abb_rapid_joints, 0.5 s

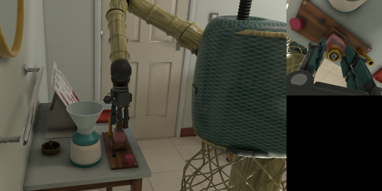R joints 119 30 50 134 -87 -56 68, 493 -56 133, -1 -1 -100, 45 -89 0, 45. Torso joints 660. Camera 527 1056 678, -11 -93 -35, -99 9 6
MoveAbsJ [118.9,29.5,50.2,133.9,-86.7,-56.0,67.8], vmax, fine, tool0;
g_MoveTo 44.7;
Set_torso [660.5];

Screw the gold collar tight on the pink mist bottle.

MoveAbsJ [117.8,30.5,51.5,134.0,-87.3,-57.4,10.1], vmax, fine, tool0;
